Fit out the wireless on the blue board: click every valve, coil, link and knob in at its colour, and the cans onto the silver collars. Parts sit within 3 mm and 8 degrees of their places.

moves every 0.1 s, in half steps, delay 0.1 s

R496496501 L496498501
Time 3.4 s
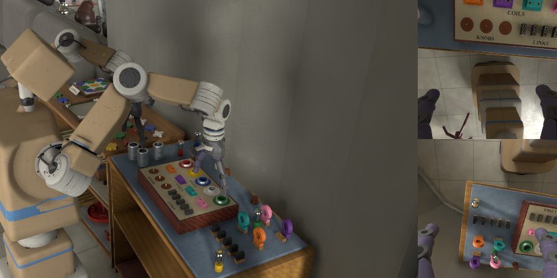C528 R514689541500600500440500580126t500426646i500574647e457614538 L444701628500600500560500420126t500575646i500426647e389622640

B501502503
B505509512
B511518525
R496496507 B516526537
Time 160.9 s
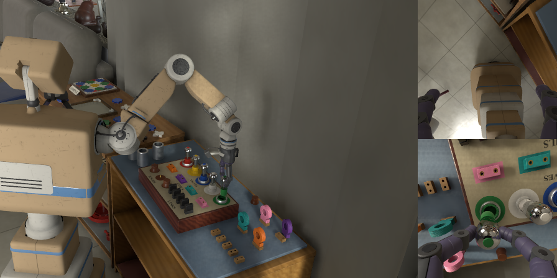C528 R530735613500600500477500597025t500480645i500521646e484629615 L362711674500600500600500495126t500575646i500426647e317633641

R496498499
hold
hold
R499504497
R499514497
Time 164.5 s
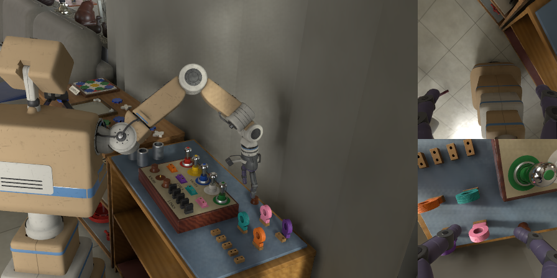C528 R555733599509600503475500597071t500456646i500544646e497635604 L362711673500600500600500495126t500575646i500426647e317633641

R583528453503500490500
R580528455501498490500
R578530454502498488500
R578530456504500489500
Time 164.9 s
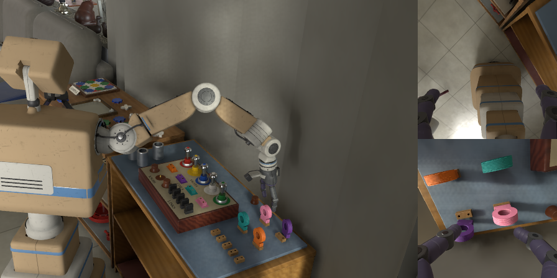C528 R573740590515599504474500597071t500456646i500544646e509646593 L362711673500600500600500495126t500575646i500426647e317633641

R564526464503500490500
R547522473
R524510485
R506500494501500496500
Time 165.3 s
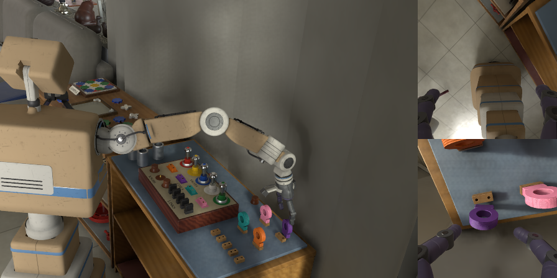C528 R588747581520598506473500596071t500456646i500544646e516662579 L362711673500600500600500495126t500575646i500426647e317633641

hold
R496496499
R496500499t500505500i500495500
R498516499
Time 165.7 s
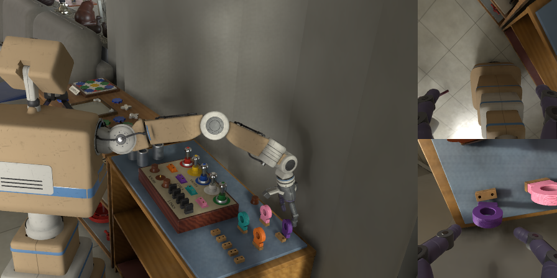C528 R588747581522597506473500596071t500456646i500544646e516662580 L362711674500600500600500495126t500575646i500426647e317633641

R498532499t500505500i500495500
R499534497t500505500i500495500
R497528497t500505500i500495500
R497516497t500505500i500495500
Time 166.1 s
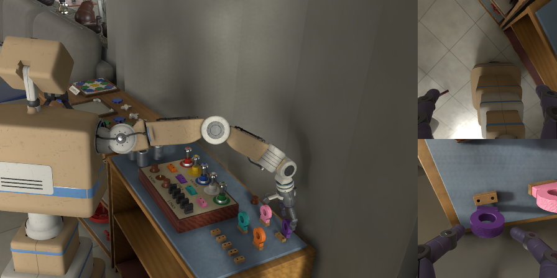C528 R588753581521597506473500596059t500462646i500538646e516666579 L362711673500600500600500495126t500575646i500426647e317633641

R497506497t500505500i500495500
R498500499t500505500i500495500
Rt500505500i500495500
Rt500501500i500499500
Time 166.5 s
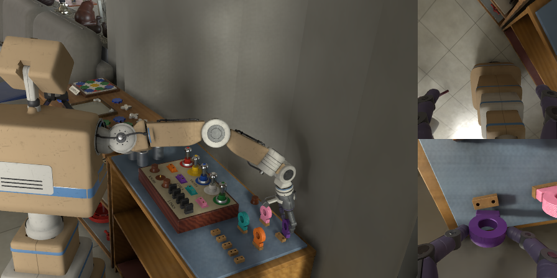C528 R588756581522597506473500596048t500468646i500533646e517668579 L362711673500600500600500495126t500575646i500426647e317633641

Rt500512497i500482496
Rt500523492i500465488
Rt500532487i500455479
hold
Rt500532487i500455479
R496486499
R496468499
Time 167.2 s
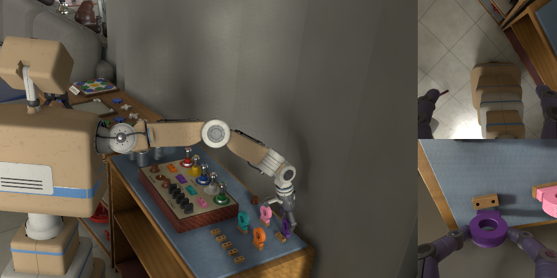C528 R588756581522597506474500596042t500472646i500530646e517667579 L362711673500600500600500495126t500575646i500426647e317633641

R496442501
R492418499500498500500
R480404508500496500500
R462404519500496500500e474426536
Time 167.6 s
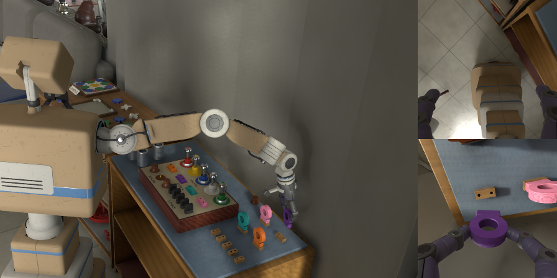C528 R587743582522597507472500596042t500472646i500530646e515660580 L362711673500600500600500495126t500575646i500426647e317633641

R443412532500494500500
R424430545499494502500
R411450553499494502500
R406468558
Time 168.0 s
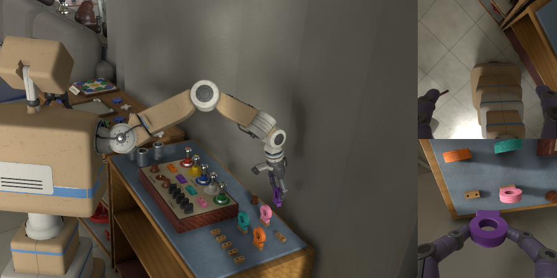C528 R575727590522597507469500595042t500472646i500530646e507642592 L362711673500600500600500495126t500575646i500426647e317633641

R406478558501494503500
R404480557501494503500
R401482558499494502500
R401482558499494502500
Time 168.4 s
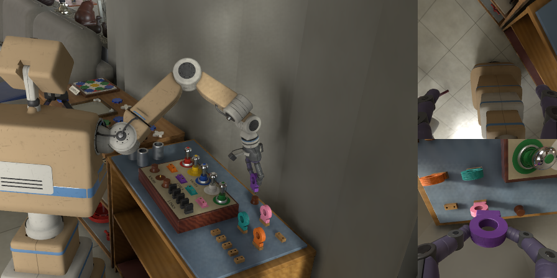C528 R555722603522597509465500594042t500472646i500530646e492631608 L362711673500600500600500495126t500575646i500426647e317633641

R406480558499494502500
R406480558501494503500
R403482559501494503500
R404482557499496502500
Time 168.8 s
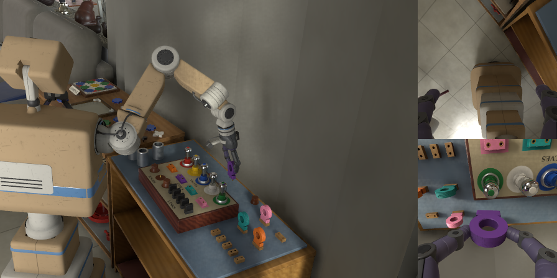C528 R534718617522597510461500592042t500472646i500530646e473625620 L362711673500600500600500495126t500575646i500426647e317633641

R406482556499496502500
R404480557499494502500
R406486558501494503500e409492502
R406494558501494503500e411496496
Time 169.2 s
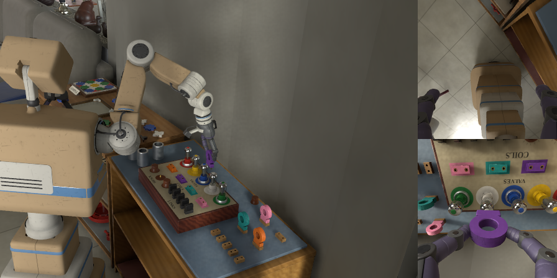C528 R514715630521597510458500591042t500472646i500530646e451624626 L362711674500600500600500495126t500575646i500426647e317633641

R409508554502494501500e418512505
R414528552500494500500e431524513
R427550543499494502500e458520512
R446570531e489520515
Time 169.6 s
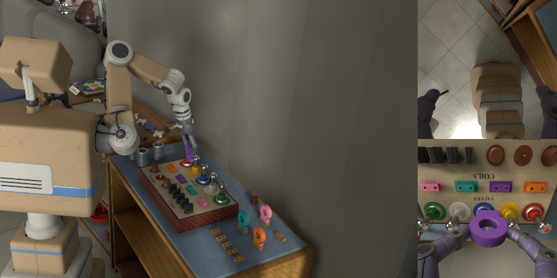C528 R495719642521597511454500589042t500472646i500530646e432626627 L362711673500600500600500495126t500575646i500426647e317633641

R467572519502496501500e511518518
R485560508502496501500e518518521
R494538500e517518518
hold
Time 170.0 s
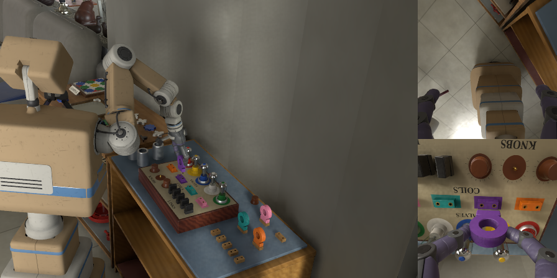C528 R489734646520597512452499588042t500472646i500530646e432629631 L362711673500600500600500495126t500575646i500426647e317633641

hold
hold
hold
R499504497
R499512497
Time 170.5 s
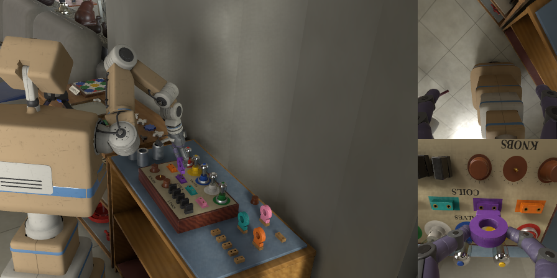C528 R489735646520597512452499588042t500472646i500530646e433630632 L362711673500600500600500495126t500575646i500426647e317633641

R499518497
R499520497
R499512497
hold
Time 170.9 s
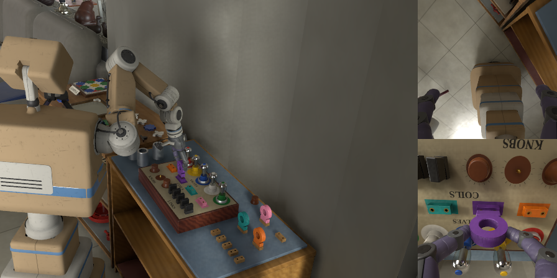C528 R489739646520597512452499588042t500472646i500530646e434633634 L362711673500600500600500495126t500575646i500426647e317633641

hold
hold
R498508499
R498520499
R498524499
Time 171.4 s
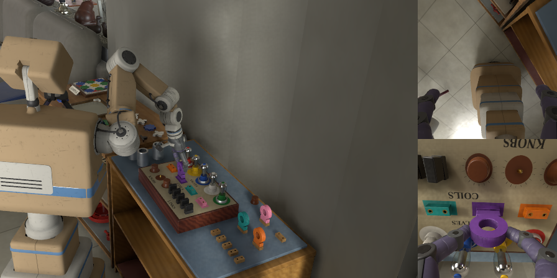C528 R490741646520597512452499588042t500472646i500531646e435635635 L362711673500600500600500495126t500575646i500426647e317633641

R498528499
R498528499
hold
hold
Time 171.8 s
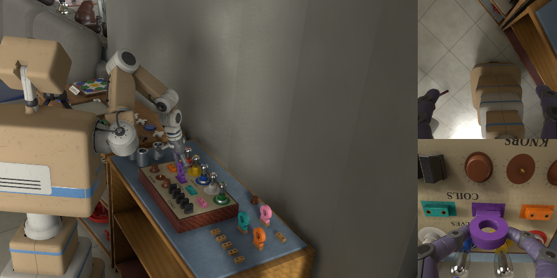C528 R490742646521597512452499588043t500472645i500531645e435636636 L361711673500600500600500495126t500575646i500426647e317633641

hold
R498510499
R497498497
R497494497
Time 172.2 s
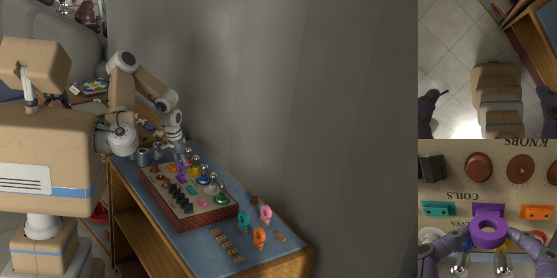C528 R490741646520597512452499588042t500471645i500530645e435635635 L361711674500600500600500495126t500575646i500426647e317633641

R497494497
hold
hold
hold
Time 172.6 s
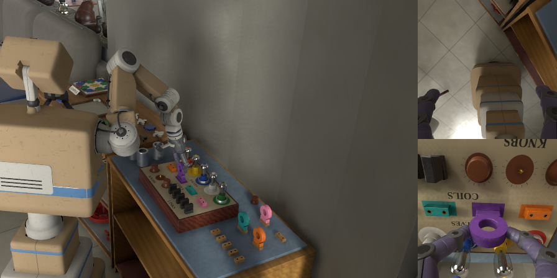C528 R490741646520597512452499588042t500472645i500530646e435635635 L362711674500600500600500495126t500575646i500426647e317633641

R496496499t500524492i500465487
R496498499t500508498i500487497
R496494499t500499500i500501500
R499486497t500497500i500503500
R499466497t500496500i500505500
R504444495499500502500t500486500i500513500e499462472
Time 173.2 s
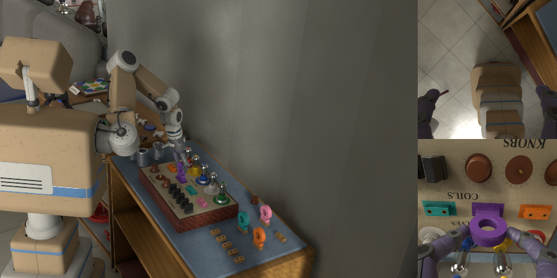C528 R489740646520597512452499588046t500469646i500532646e434634635 L362711674500600500600500495126t500575646i500426647e317633641

R519428487499500504500t500488500i500510500e514452463
R539424477496500505500t500492500i500507500
R559444467496498505500
R575470457496500505500
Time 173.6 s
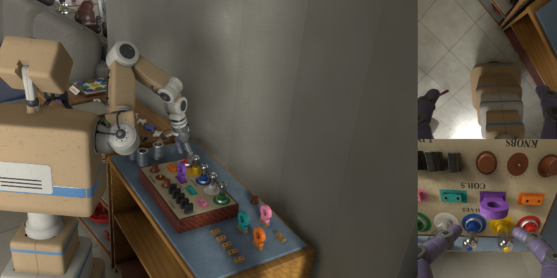C528 R494726643517598511452499588069t500457646i500543646e437625627 L362711673500600500600500495126t500575646i500426647e317633641

R583496453496500505500
R585512452496500505500
R583520453496500505500
R583520453497500503500e594520489
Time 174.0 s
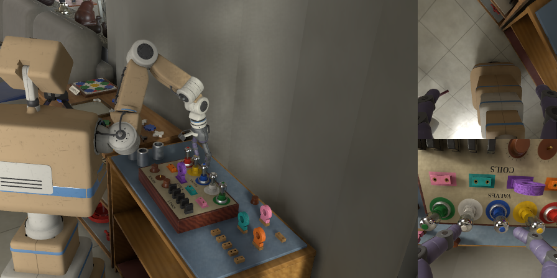C528 R511724634513599508451499587070t500457646i500543646e455623625 L362711673500600500600500495126t500575646i500426647e317633641

R583520453497500503500e592522484
R583520451497500503500e588528480
R583520453497500503500e583534477
R580520455497500503500e581538470
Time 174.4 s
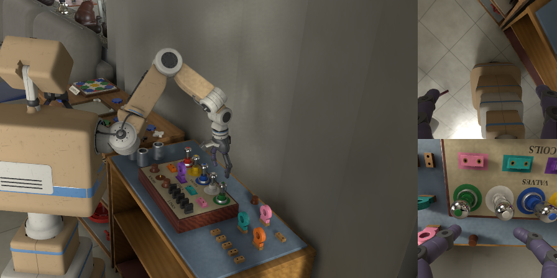C528 R530730624508599506451499587070t500457646i500543646e476628621 L362711673500600500600500495126t500575646i500426647e317633641

R581522453497500503500
R583522453497500503500
R583522453497500503500
R583524453497500503500
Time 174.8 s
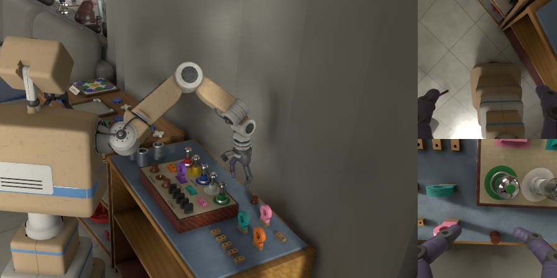C528 R548735614504600503451499587070t500457646i500543646e494637612 L362711673500600500600500495126t500575646i500426647e317633641

R582528455497500501500
R577532458497500501500
R559532467497500501500
R541530478499500502500
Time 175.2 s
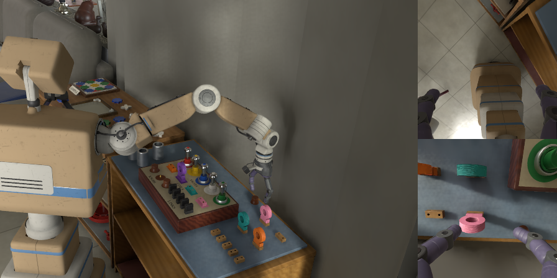C528 R565742604501600501451500587070t500457646i500543646e509650598 L362711673500600500600500495126t500575646i500426647e317633641

R518514489
hold
R498496499
hold
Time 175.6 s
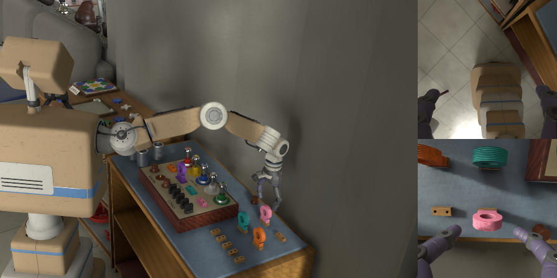C528 R571747601499600500451500587070t500457646i500543646e513659592 L362711673500600500600500495126t500575646i500426647e317633641

hold
R497514497t500505500i500495500
R497532497
R498536499t500505500i500495500
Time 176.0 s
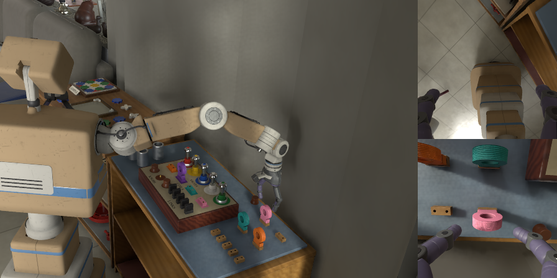C528 R571750601500600500451500587066t500459646i500541646e514661592 L362711673500600500600500495126t500575646i500426647e317633641

R498528499t500505500i500495500
R496516499t500505500i500495500
R496506499t500505500i500495500
Rt500504500i500495500
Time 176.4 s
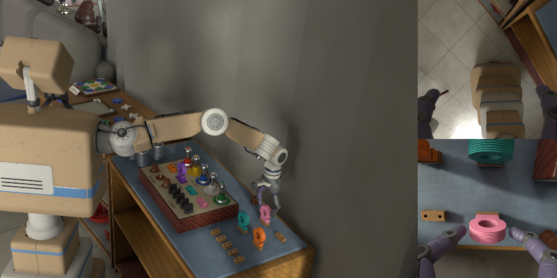C528 R571755601500600500451500587055t500464646i500536646e514664592 L362711673500600500600500495126t500575646i500426647e317633641

Rt500504500i500495500
Rt500504500i500495500
Rt500499500i500500501
Rt500511497i500484496
Rt500523493i500467488
R495496496t500532488i500456479
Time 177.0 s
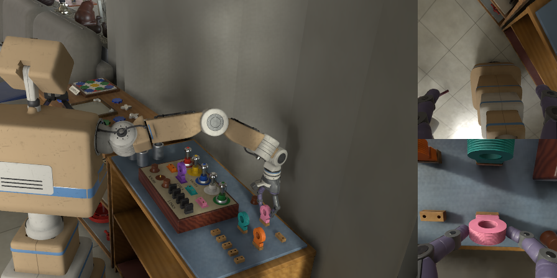C528 R571756601500600500451500587046t500469646i500531647e514665592 L362711673500600500600500495126t500575646i500426647e317633641

hold
Rt500531487i500456479
hold
Rt500531488
hold
R496486499
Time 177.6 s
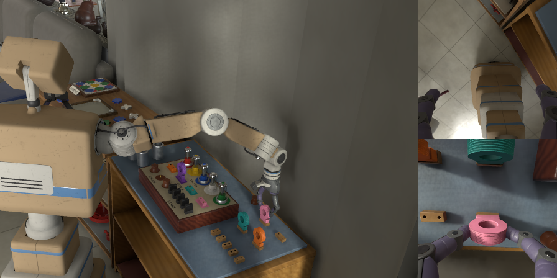C528 R571756601500600500451500587042t500471645i500530646e514664593 L362711673500600500600500495126t500575646i500426647e317633641

R496466499
R494442498
R488420498
R475410500
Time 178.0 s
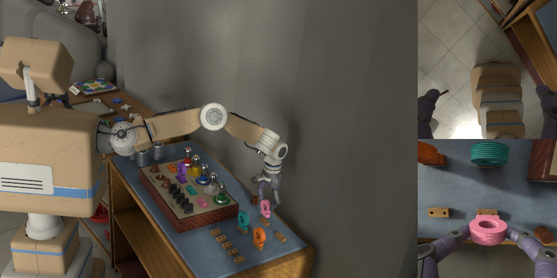C528 R571748601500600500451500587042t500472645i500530646e513660593 L362711673500600500600500495126t500575646i500426647e317633641

R456414500
R441426502
R427436506
R418448505
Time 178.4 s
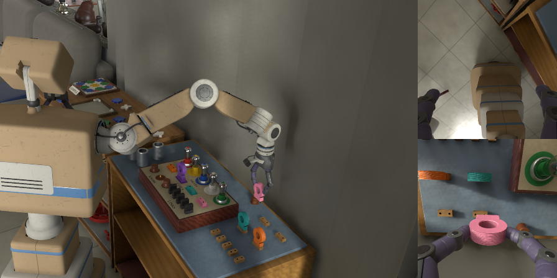C528 R561731602501600501451500587042t500472645i500530646e505643598 L362711673500600500600500495126t500575646i500426647e317633641

R412456505
R408460506
R408466506
R408470506499502502500
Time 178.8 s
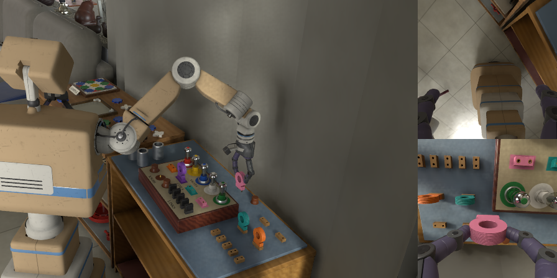C528 R542722604501600501451500587042t500472645i500530646e490629608 L362711673500600500600500495126t500575646i500426647e317633641

R408476506
R408490506
R405508507
R418532505
